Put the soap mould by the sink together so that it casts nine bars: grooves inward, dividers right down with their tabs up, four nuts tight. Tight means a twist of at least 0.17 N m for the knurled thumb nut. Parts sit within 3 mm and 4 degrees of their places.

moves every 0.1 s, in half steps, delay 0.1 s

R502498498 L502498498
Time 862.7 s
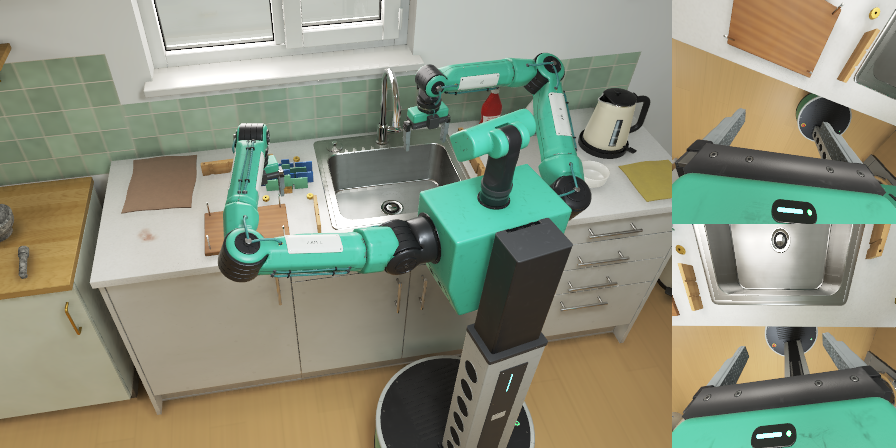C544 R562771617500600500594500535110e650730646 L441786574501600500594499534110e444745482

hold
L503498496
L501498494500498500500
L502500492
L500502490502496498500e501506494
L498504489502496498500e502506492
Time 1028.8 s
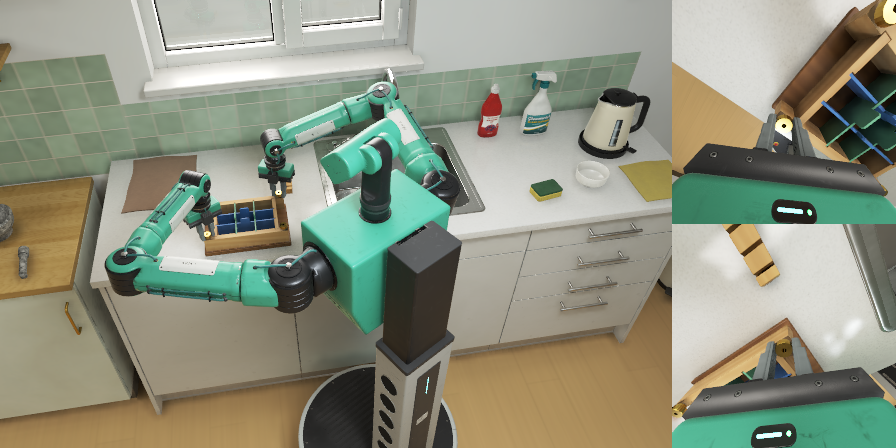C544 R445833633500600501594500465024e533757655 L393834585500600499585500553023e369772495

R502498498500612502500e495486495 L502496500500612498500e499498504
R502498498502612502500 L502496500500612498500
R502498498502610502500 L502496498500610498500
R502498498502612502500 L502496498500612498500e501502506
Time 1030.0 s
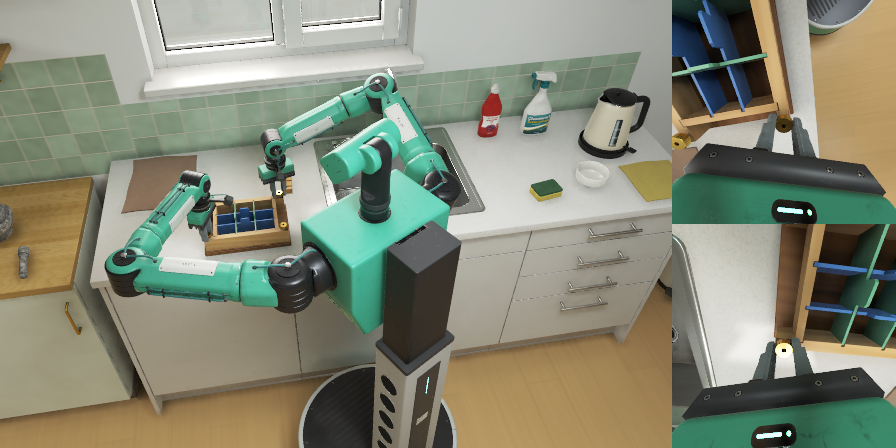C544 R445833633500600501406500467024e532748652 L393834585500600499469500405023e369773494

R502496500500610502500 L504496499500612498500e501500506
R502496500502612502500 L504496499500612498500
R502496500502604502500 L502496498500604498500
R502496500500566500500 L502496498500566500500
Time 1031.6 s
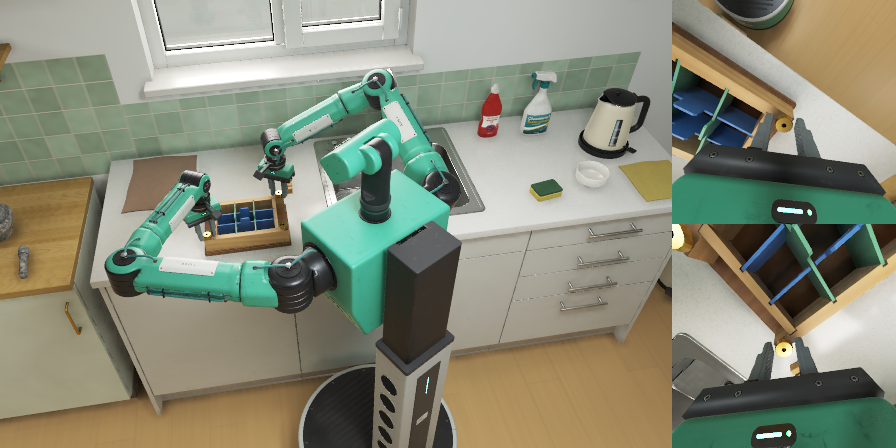C544 R445832633500600501403500524032e530743650 L393834585501600500421500438032e369773494

R504498499500388500500 L502498500500388502500
R504498499500388500500 L504498501500390500500
R502500498500388500500e501520506 L504498499500388500500e501498506
R502500500502390500500 L502498498500390502500
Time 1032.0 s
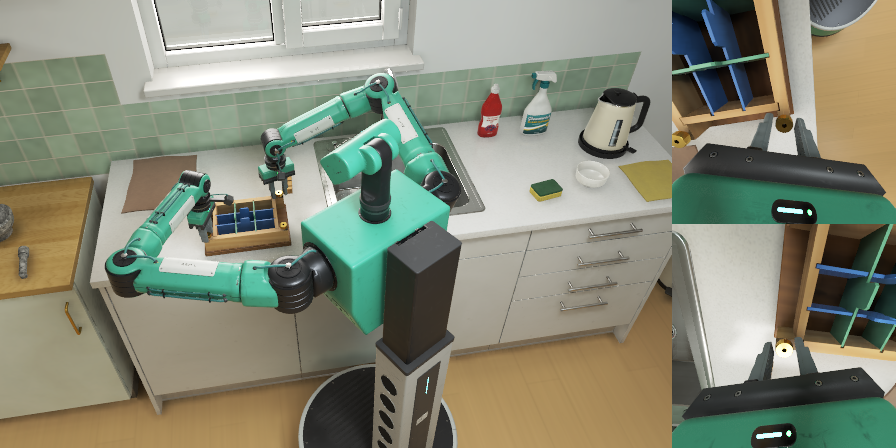C544 R445833633499600500416500446032e532748652 L393834585501600500491500400032e369773494

R502498498500390500500 L502496498500390502500
R502498498500390498500 L502498498500388500500e501502504
R502498500500390498500 L502498500500388500500
R502498498500388500500 L502498500500388500500
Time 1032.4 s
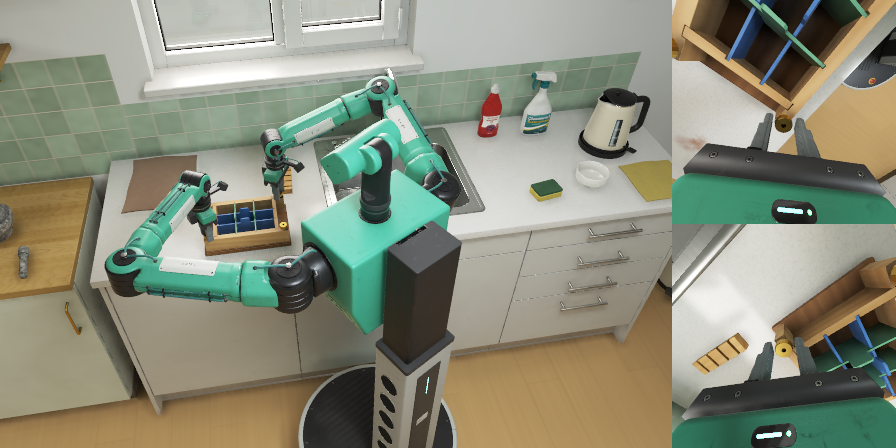C544 R445832633500600501481501402032e532751653 L393834585500600500566499425032e369773494

R504500499500388500500e503516505 L502498498500388500500e501500506
R502498498500390500500 L502498498500390502500
R502498498500390498500 L502496498500390502500
R502500500500388498500e498512502 L504498499500388500500e501500506
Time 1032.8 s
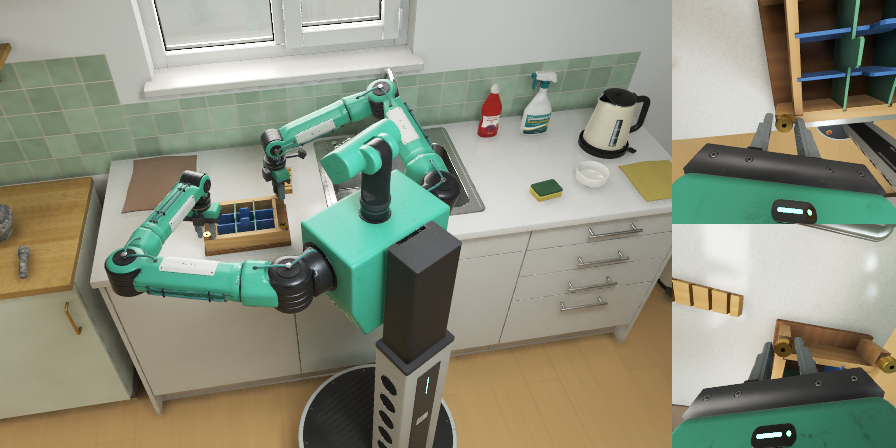C544 R445832633499600501558501419032e533754654 L393834585500600500600500496032e369773494

R502498500500388500500 L502498500500388500500
R502498498500388500500 L502498500500388500500
R502498498500388498500 L502498498500388500500e501500504
R502498498500388498500 L502498498500388502500
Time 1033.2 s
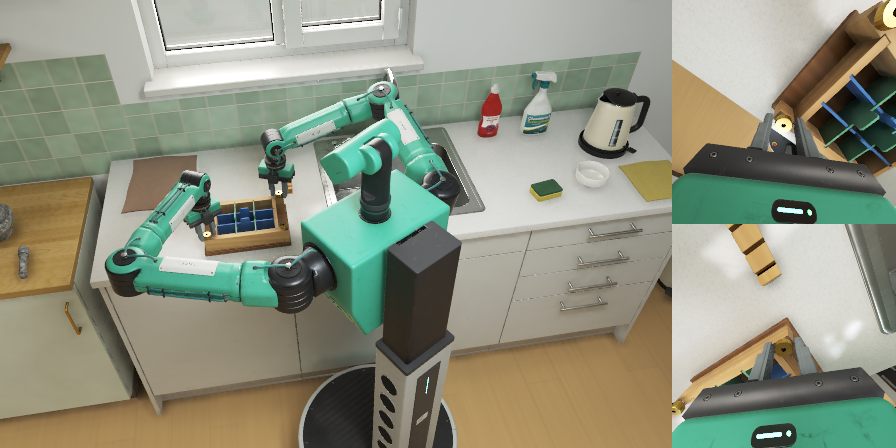C544 R445833633499600501599501487032e534757655 L393834585501600499571500571032e369773495

R502498498498388500500 L502498498500390502500
R504500501498390500500 L504498499500390500500e501502504
R502498500500390500500 L502498498500388500500
R502498498502388498500 L502498500500388502500
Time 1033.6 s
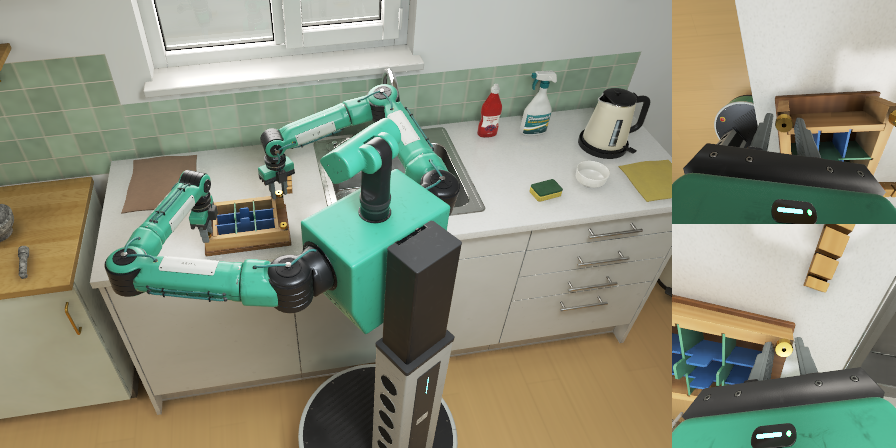C544 R445832633499600500578500563032e534760656 L393834585501600499498501600032e369773495

R502500498500388498500e496510499 L502498498500390502500e501498506
R502498498500396500500 L502498498500396502500
R502498498500436500500 L502498498500434500500
R502496498500474500500
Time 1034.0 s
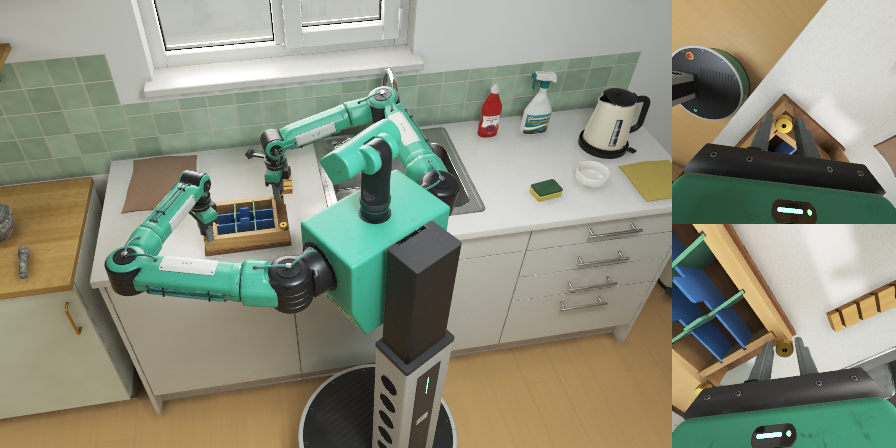C544 R445833633499600500513500599032e534762656 L393834585500600499429501571032e369772495

R502498500
R502498500500500500480 L502498500502500500480
hold
hold
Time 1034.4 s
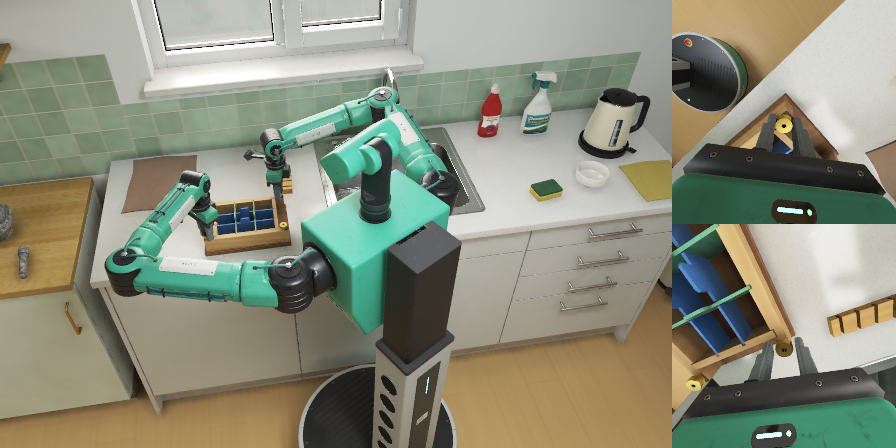C544 R445832633500600500508500600025e534762656 L393834585501600499426501568024e369773494

hold
R502500498500508500500 L502496498500508502500
R502500498500546500500 L502496498500546500500
R502500498500586500500 L502496498500586500500e501500506
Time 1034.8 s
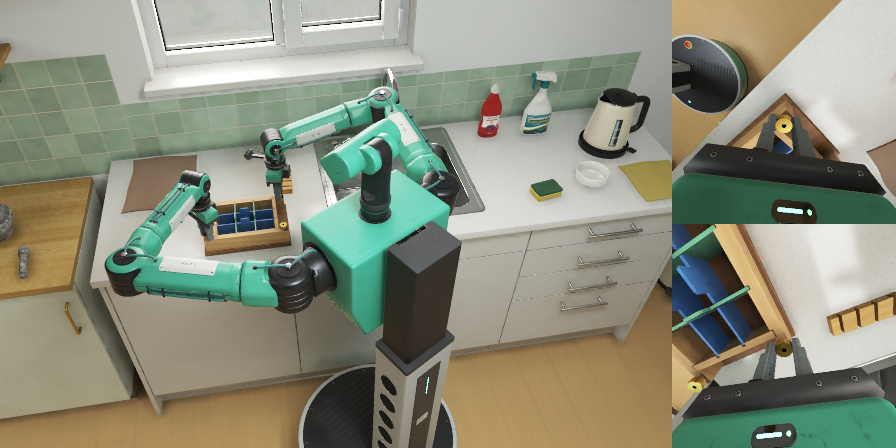C544 R445832633500600500514500599024e534762656 L393834585500600499431501572023e369773495

R502500498502606502500 L502496498500606500500
R502500498502612502500 L502496500500612500500e501500506
R502498498500612502500 L502496500500610498500
R502498498500612502500e494490497 L502496500500610498500e504498503
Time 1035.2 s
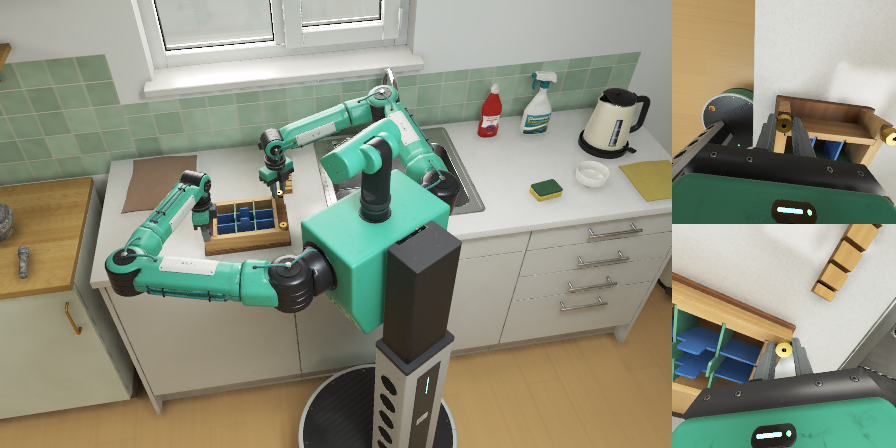C544 R445832633500600501579500561024e534761656 L393834585500600499500501600023e369773495

R502498498500610502500 L502496498500610500500
R502498498500610502500 L502496498500612500500
R502498498500612502500e496490497 L502496498500612498500e503500505
R502498498500612502500 L502496498500612498500
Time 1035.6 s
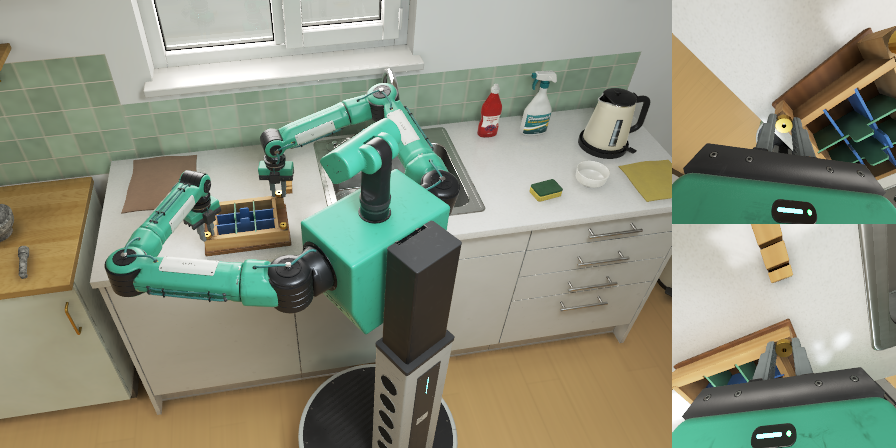C544 R445833633500600501599500485024e534759655 L393834585500600499572500569023e369773494

R502498498500612502500 L502496498500610500500
R502498498502610502500 L502496498500610500500e501502506
R502498498502610502500 L502496498500610498500
R502498498502612502500e495486495 L502496498500612498500e503498507
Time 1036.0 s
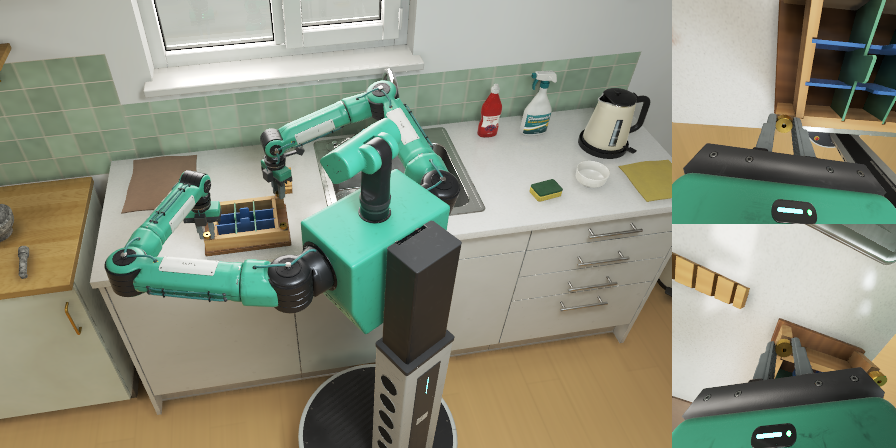C544 R445833633500600500557500418024e533756655 L393834585500600499600500495023e369773494

R502498498502612502500 L502496498500612498500
R502498498502610502500 L502496498500612500500
R502498498502610500500e489482492 L502496498500612500500e499500506
R502498498500610500500 L502496498500610500500
